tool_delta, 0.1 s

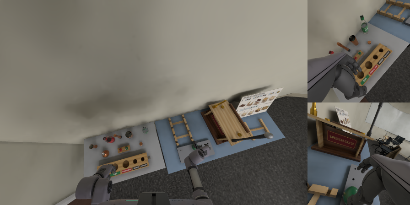R 394 949 1, 2 97 24, 100 -2 1, 77, tips 15 1 124, 25 93 125, 5 93 125, -11 40 66, -27 38 59. L -263 770 -178, 3 85 -53, 1 -53 -85, 42, tips 15 -19 124, 23 -75 126, 5 -75 125, -11 -40 66, -27 -37 59. Base. Head 0 67. Camera 1074, 0 92 39, 100 0 0

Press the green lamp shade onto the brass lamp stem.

R482491516503496496501t500500500i500500500m500500500r500501499l500500500 L500500500500500500499t500500500i500500500m500499501r500500500l500500500 B500500500 E501500
